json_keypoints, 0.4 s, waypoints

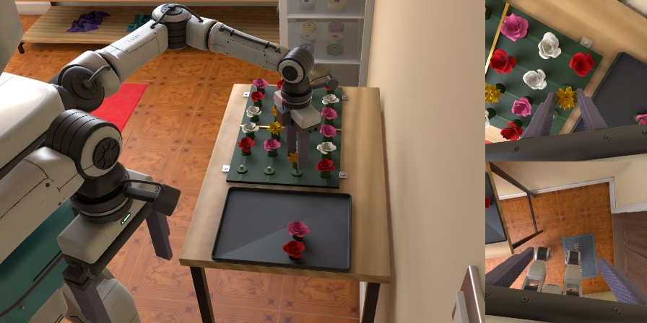R 371 -33 301, 0 0 -100, 0 -100 0, 128. L 370 559 59, 0 -1 -100, 80 -61 0, 43. Base. Camera 730 -325 889, -38 65 -66, 89 44 -7
{"right": {"points": [370.8, -32.8, 420.5, 370.7, 41.3, 300.6, 370.8, -106.7, 300.5]}, "left": {"points": [370.1, 559.5, 179.3, 395.2, 539.7, 59.4, 345.3, 577.7, 59.1]}, "base": [0.0, 0.0, 0.000]}

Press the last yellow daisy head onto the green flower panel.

{"left": {"points": [370.2, 559.4, 176.0, 390.7, 543.4, 56.2, 350.3, 574.1, 55.9]}, "base": [-0.1, 0.0, 0.000]}
